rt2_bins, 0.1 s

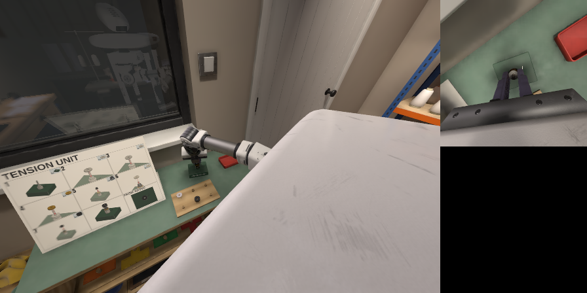R 667 -402 80, 27 -26 -93, -68 -73 0, 18. Base. Camera 225 -66 610, 50 -60 -62, -76 -64 0

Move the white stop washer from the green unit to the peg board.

0 128 128 133 128 128 128 221 128 128 128
